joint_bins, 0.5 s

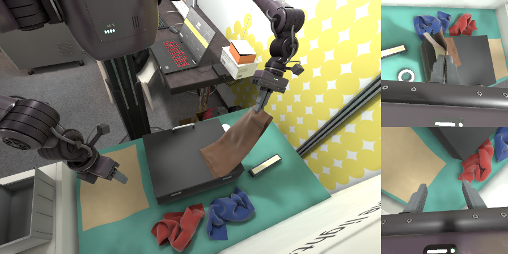R joints 103 61 -119 113 -56 1 12, 460 -217 283, 14 24 -96, 77 58 25, 61. L joints 68 81 -72 102 -51 19 92, 529 299 366, 38 -55 -74, -48 -80 35, 3. Torso joints 901. Base. Camera 741 -161 848, -46 36 -82, 55 83 6

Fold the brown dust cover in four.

128 128 128 128 128 128 128 141 130 154 131 147 131 115 76 0 128 128 128 128
